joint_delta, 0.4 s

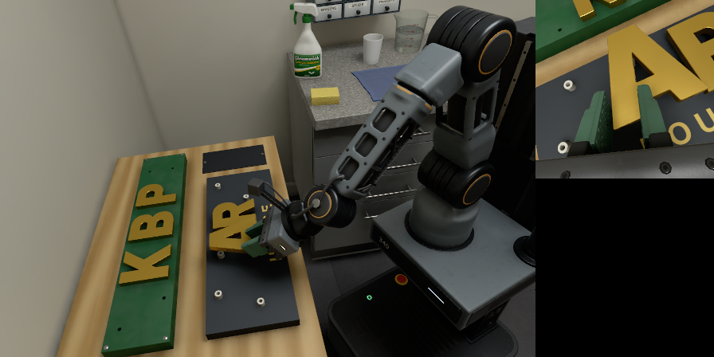R joints -1 7 130 -96 30 -58, 510 -82 944, 64 -48 -60, -60 -80 0, 27. Torso joints 406. Base. Camera 654 380 1523, -29 -70 -65, -89 45 -9

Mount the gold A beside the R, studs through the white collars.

R499503504485501517473 B500500500
